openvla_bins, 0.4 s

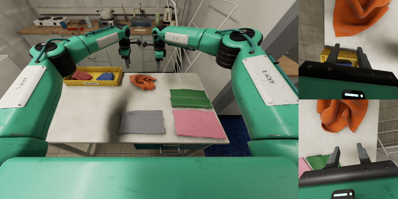R 61 -237 711, 0 61 79, 0 -79 61, 44. L -152 -258 730, 1 62 78, -1 78 -62, 44. Base. Head 0 52. Camera 1428, 0 -62 -79

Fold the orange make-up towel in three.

128 142 146 128 128 128 102 128 142 146 128 128 128 102 128 128 128 128 128
